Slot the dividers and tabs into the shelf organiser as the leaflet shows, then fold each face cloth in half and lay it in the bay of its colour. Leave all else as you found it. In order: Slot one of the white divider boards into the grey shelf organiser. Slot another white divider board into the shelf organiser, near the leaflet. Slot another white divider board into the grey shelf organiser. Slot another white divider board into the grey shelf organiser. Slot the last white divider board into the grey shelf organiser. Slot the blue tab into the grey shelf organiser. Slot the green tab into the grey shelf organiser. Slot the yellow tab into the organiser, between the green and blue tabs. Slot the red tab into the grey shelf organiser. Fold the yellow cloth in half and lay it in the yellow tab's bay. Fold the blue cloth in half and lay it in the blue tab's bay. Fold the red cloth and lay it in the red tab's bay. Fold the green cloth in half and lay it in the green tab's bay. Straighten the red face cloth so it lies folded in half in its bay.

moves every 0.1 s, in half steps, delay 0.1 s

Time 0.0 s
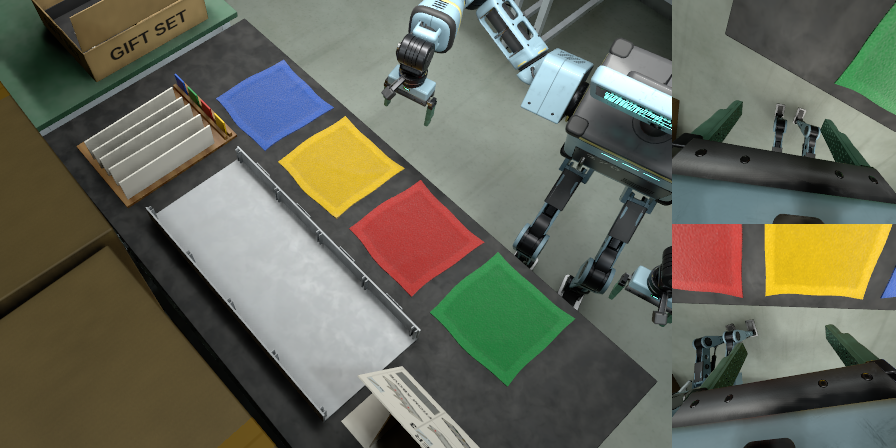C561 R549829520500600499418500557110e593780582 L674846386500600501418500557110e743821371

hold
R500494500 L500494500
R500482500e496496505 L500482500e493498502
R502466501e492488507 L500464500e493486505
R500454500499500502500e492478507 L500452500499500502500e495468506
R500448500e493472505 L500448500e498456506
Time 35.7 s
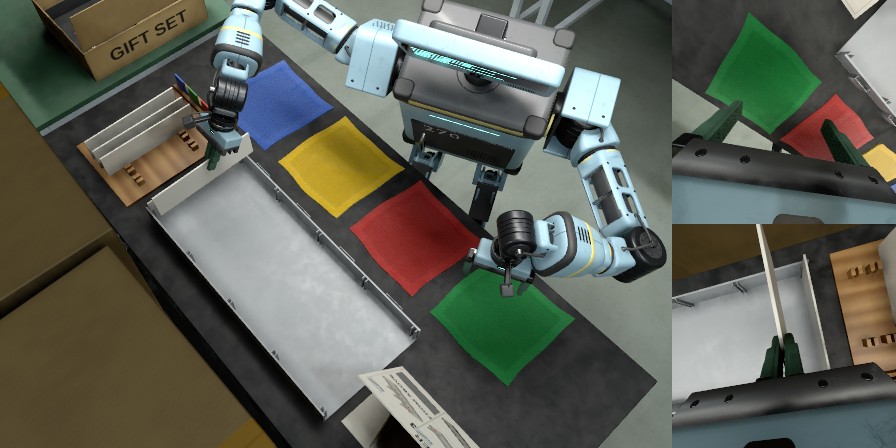C561 R426829475465589471436500576005e456769564 L586821393500600500408500538110e655799397

R561502429
R550500443
R536502457500502500500
R531502464e483642428
R534502460
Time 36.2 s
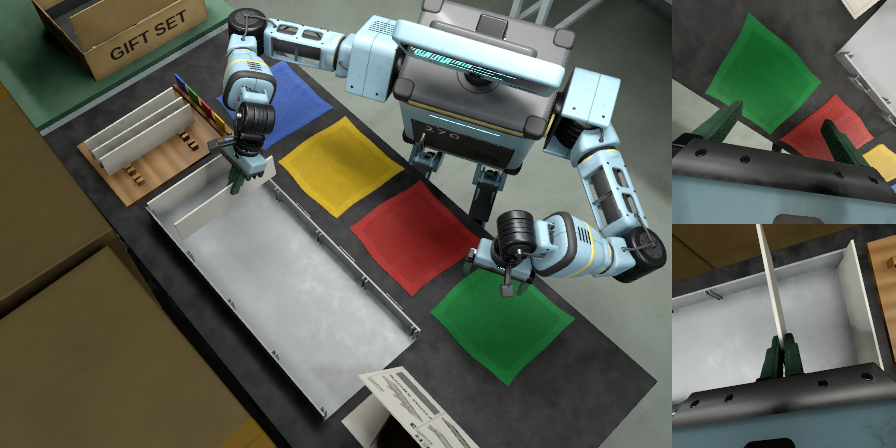C561 R440830459465589470436501576005e446803547 L586821393500600500408500538110e655799397

R546500445500500500500
R560500430e503560390
R566500422e504524391
R567500421e505498400
R569502422e508486402
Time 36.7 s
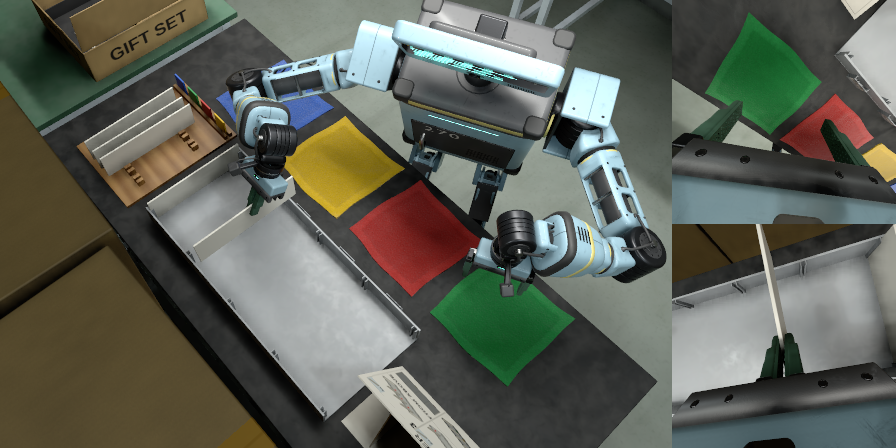C561 R454830442465589471436500577005e447815519 L586821393500600500408500538110e655799397

R568502424e510478409
R568500424e515472413
R568500424497498500500e520462414
R568502424e523460419
R567502425e530458419
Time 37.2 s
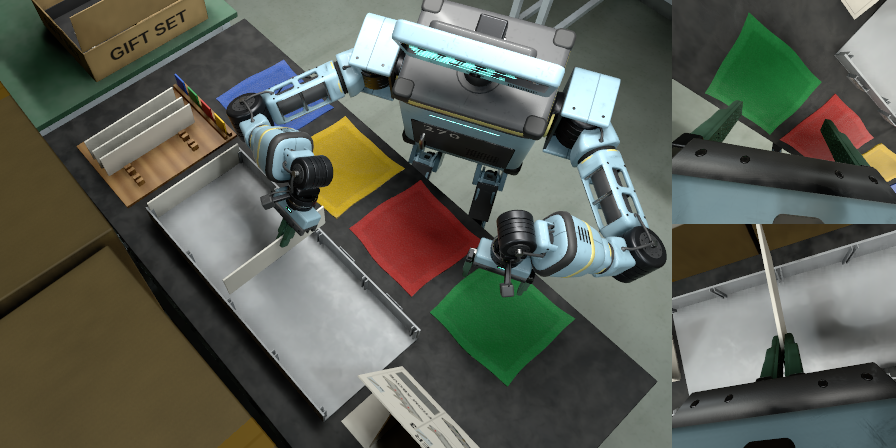C561 R472831421464589470436500577005e451807494 L586822393500600501408500538110e655799397

R567500425e539466418
R569502425500498500500e545472421
R568502424e552476421
R567500425e557482425
R565506427
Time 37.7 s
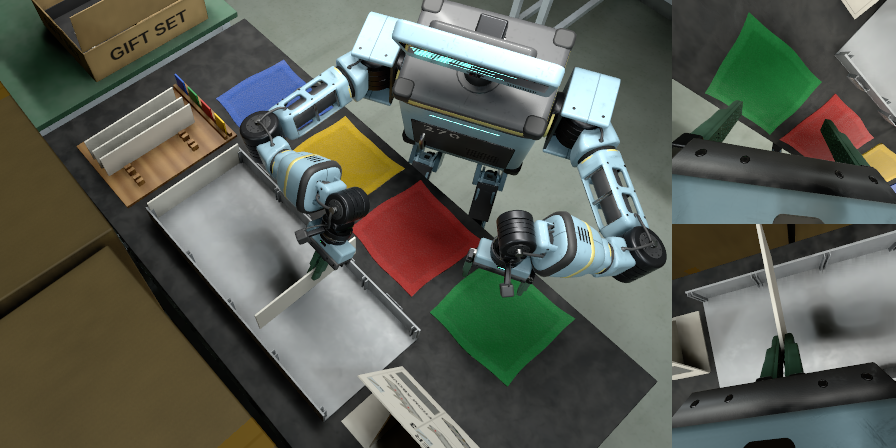C561 R489831400464589470436500577005e464799472 L586821393500600501408500538110e655799397

R567506425
R568508426
R568510426
R564510428
R560510433501500498500
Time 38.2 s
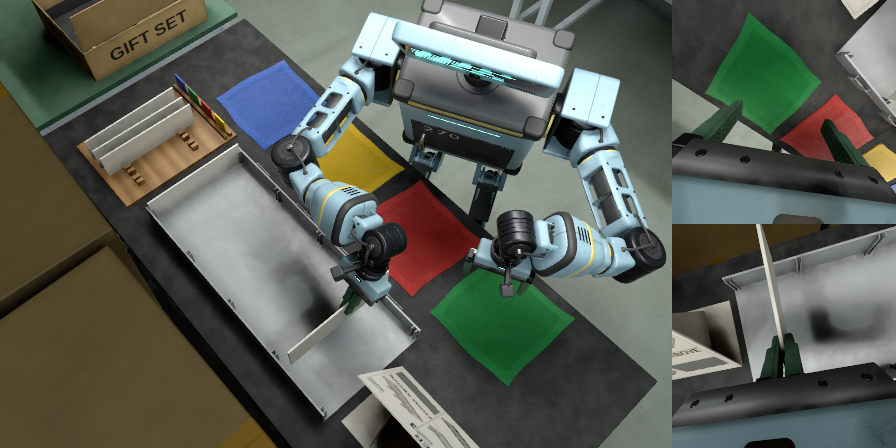C561 R507833379464588470436500577005e486799455 L586821393500600500408500538110e655799397

R553510442
R546510447e571490472
R536512457e560490479
R530512468
R520514478
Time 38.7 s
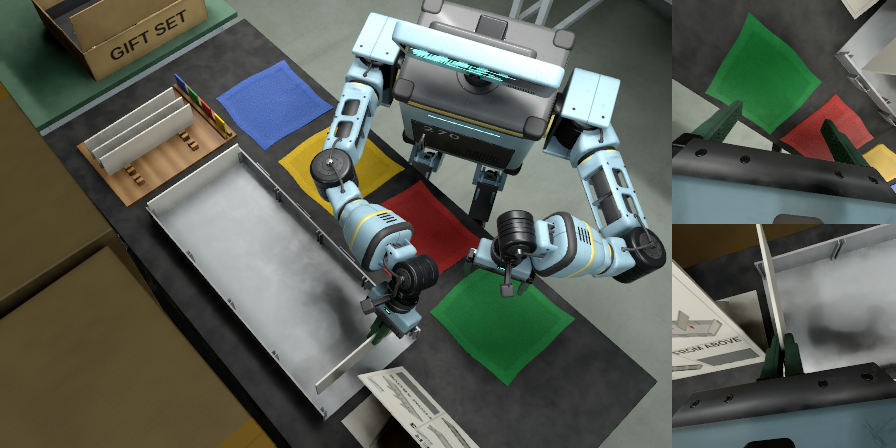C561 R519836364464589471436500577005e505797447 L586821393500600500408500538110e655799397

R514514486
R506508492
hold
hold
hold
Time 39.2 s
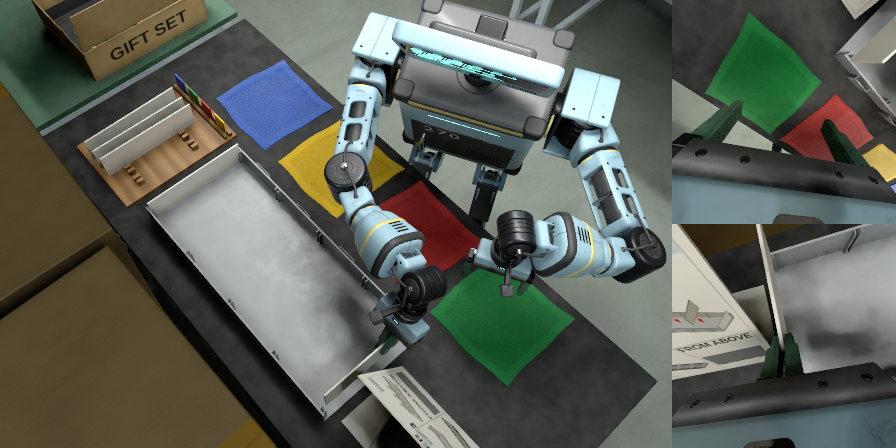C561 R522838362465589470436500577005e508797446 L586821393500600501408500538110e655799397

R498502499
R497504498
R494504495500498500500
R494504495
R495504493
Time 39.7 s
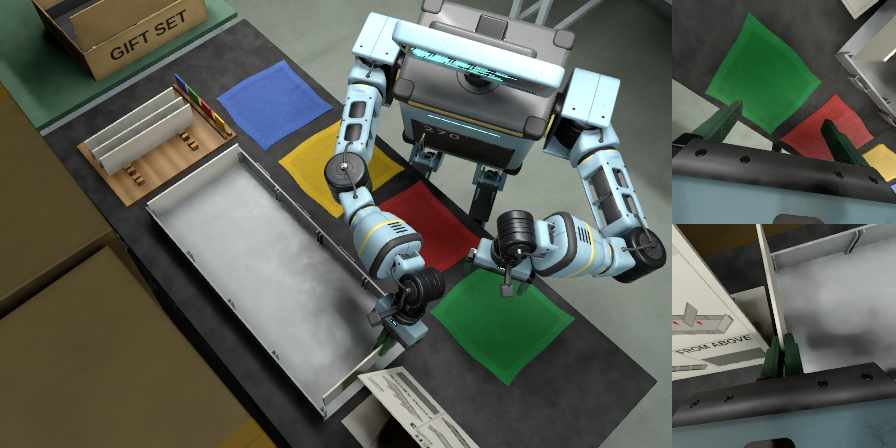C561 R521839361465589470435500576005e508798446 L586821393500600501408500538110e655799397

R495506493
R497506498
R498508499
R500510500
R500510500
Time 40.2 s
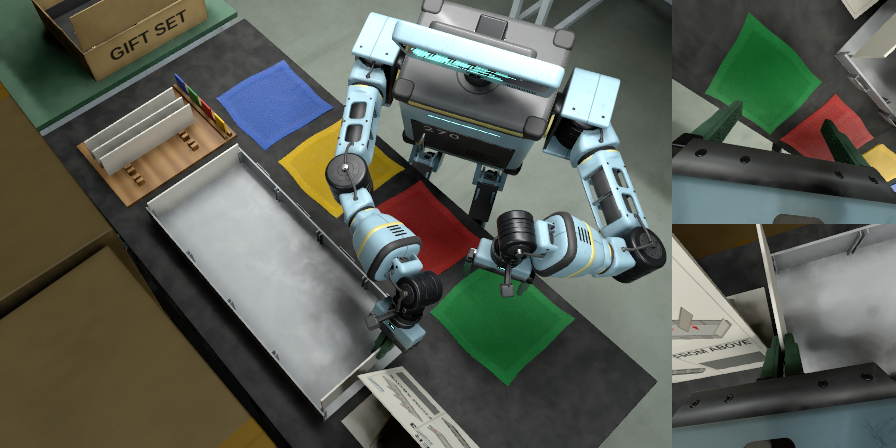C561 R520841360465589470435500576005e509799446 L586821393500600501408500538110e655799397

R500508500
R500508500
hold
hold
hold
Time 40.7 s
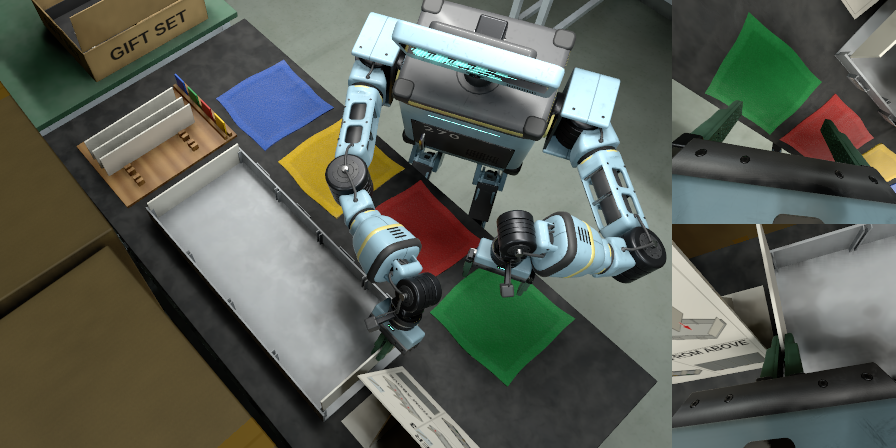C561 R520843360465589470435500576005e509800446 L586821393500600501408500538110e655799397

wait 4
R498500499
hold
R498500499
R498500499
hold
R498500499
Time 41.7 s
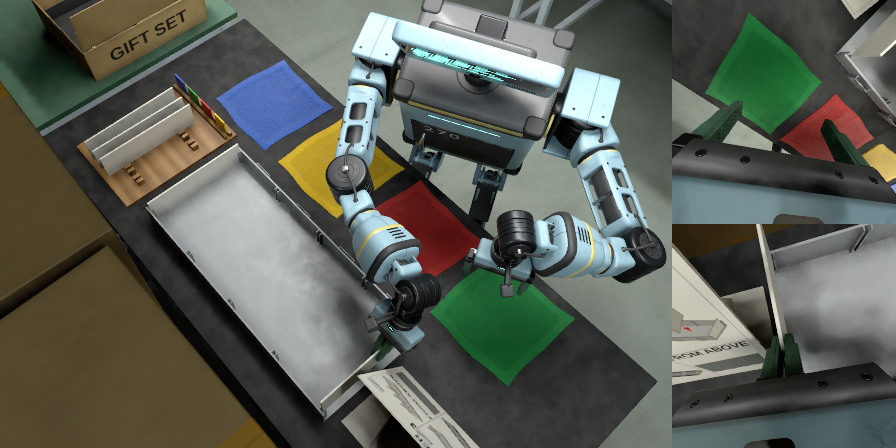C561 R520843359465589470435500576005e509800446 L586821393500600501408500538110e655799397

hold
R498500499
hold
R500498497
R498498496
R500500500
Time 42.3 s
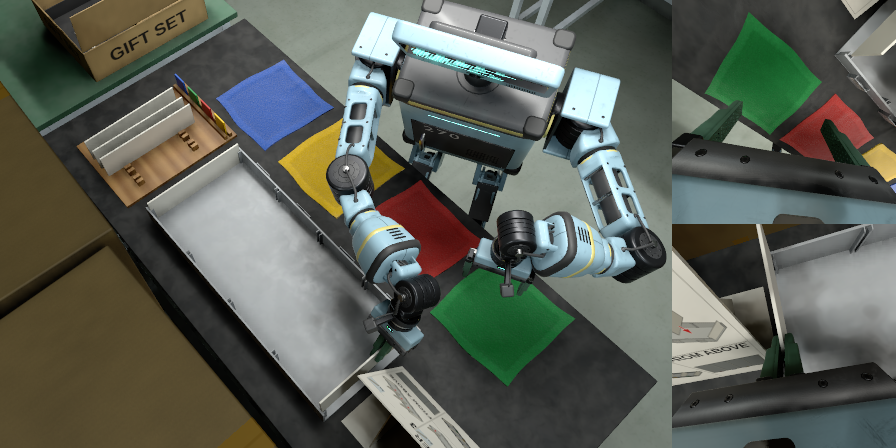C561 R519843359465589470435500576005e510800446 L586821393500600501408500538110e655799397

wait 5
R500498500
hold
R500500500
R500502500499498502500
R502502501
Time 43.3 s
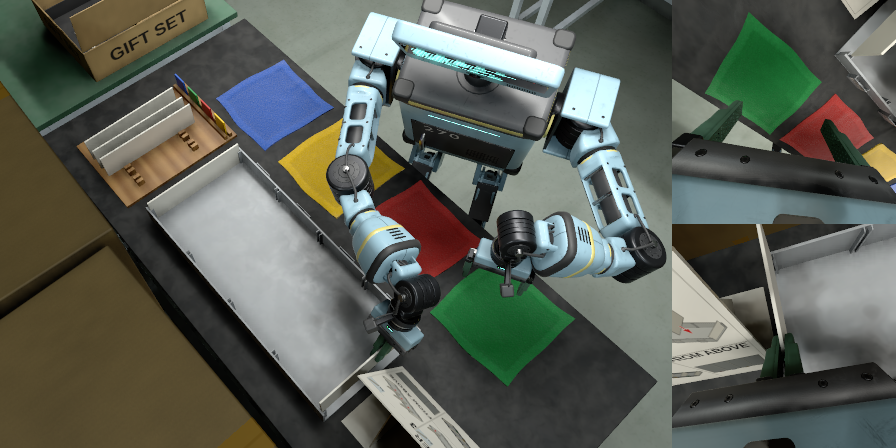C561 R519843359465589470435500576005e509800446 L586821393500600501408500538110e655799397

R503502500499500502500
R501502498499500502500
R500504500
R502502501499498502500
R502502501498498503500
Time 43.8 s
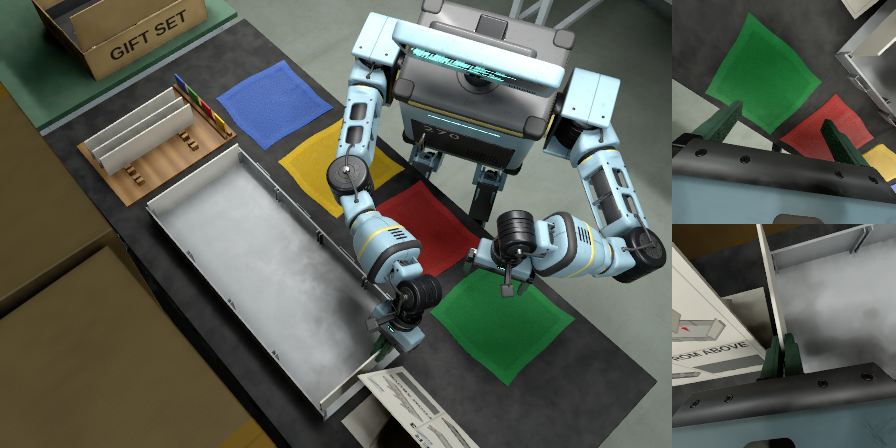C561 R519844359464588469435500576005e509801446 L586821393500600501408500538110e655799397

R503502500
R501504498
R501504498
R502504501
R502504501
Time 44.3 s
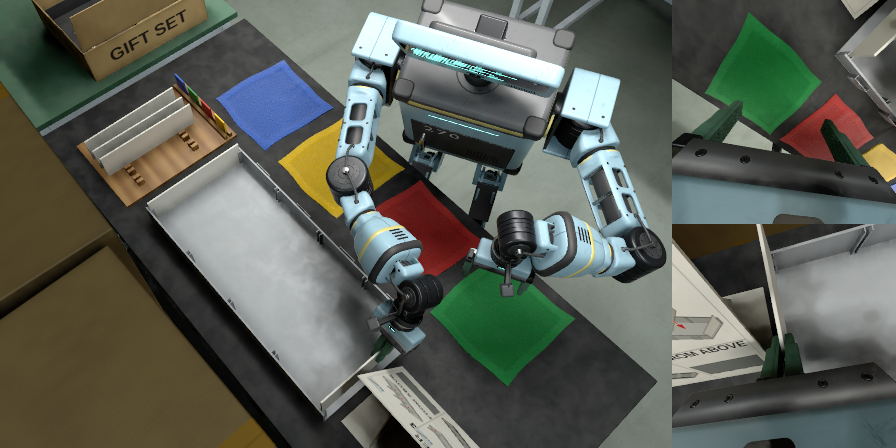C561 R520845359462587468435499576005e509801446 L586821393500600501408500538110e655799397

R501504498
R501504498
hold
hold
hold
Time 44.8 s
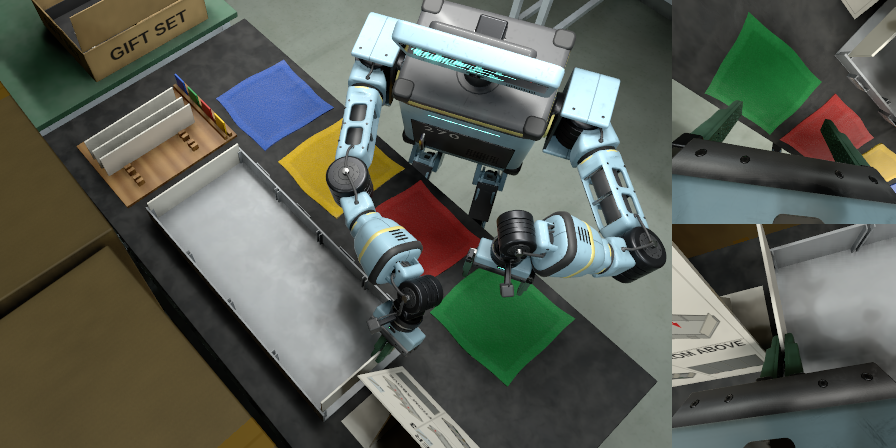C561 R520846360462587468435499576005e509802447 L586821393500600501408500538110e655799397

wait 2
R500502500
R500504500
R500508500
R500510500499500502500
R500510500
R500510500
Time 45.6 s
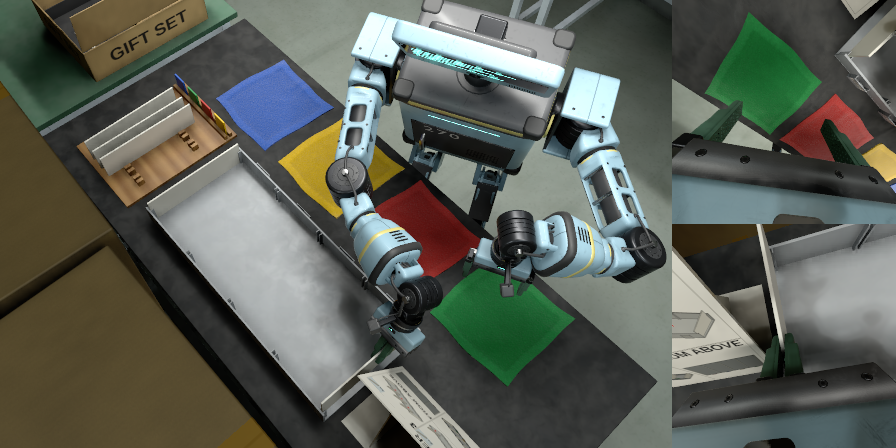C561 R520848360462587468435499576005e509803447 L586821393500600501408500538110e655799397

R499510502
R500510500
R500510500
R500510500
R500510500
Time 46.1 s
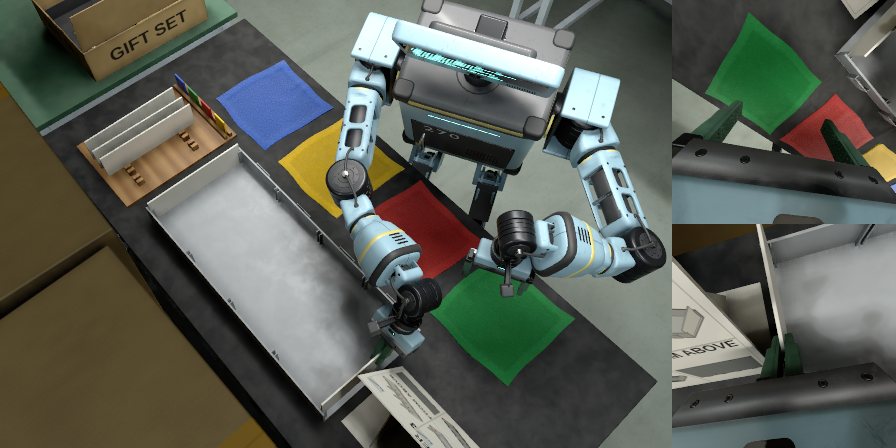C561 R520851360462587468435499576005e509805447 L586821393500600501408500538110e655799397

R500512500
R500512500
R500510500
R500510500
R500510500
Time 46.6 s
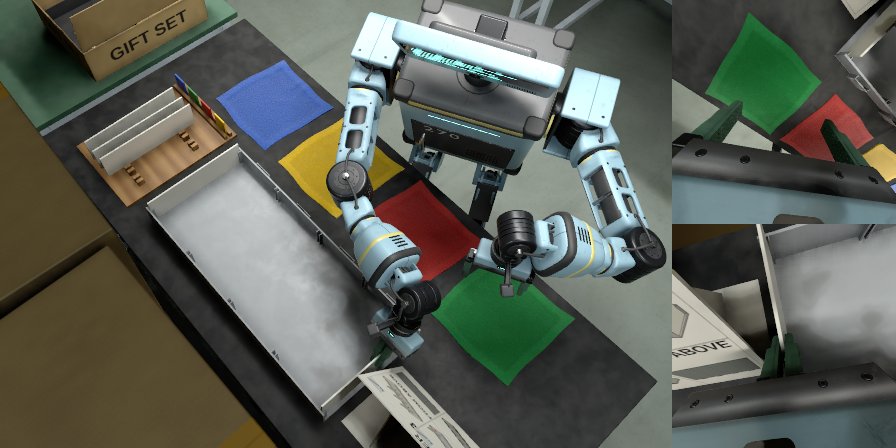C561 R520854360462587468435499576005e509806447 L586821393500600501408500538110e655799397

R500510500
R502510501
R502510501
R500508500
R500508500
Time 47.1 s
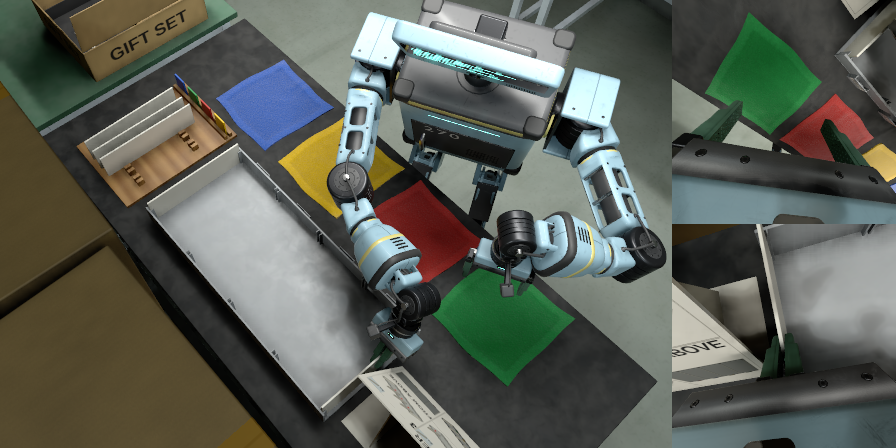C561 R520856360462587468435499576005e510807447 L586821393500600500408500538110e655799397

hold
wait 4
R500504500501500498515
R500500500501500498511
hold
hold
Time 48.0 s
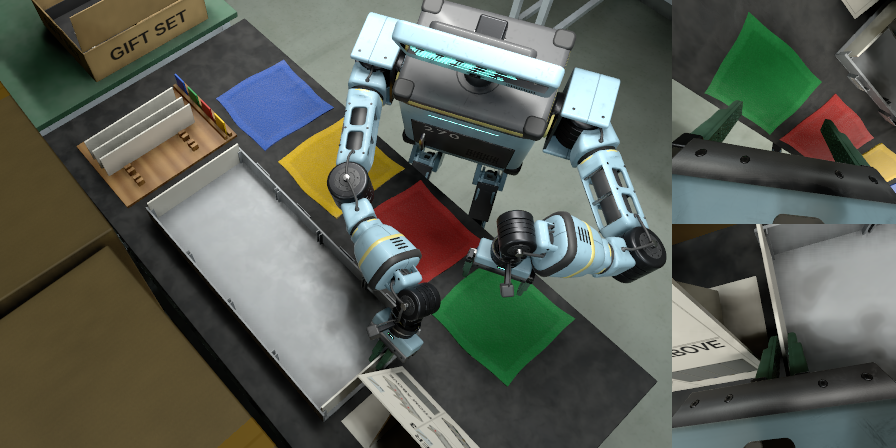C561 R520856360462587468435499576016e510807447 L586821393500600501408500538110e655799397

hold
hold
hold
R502486501
R503472502
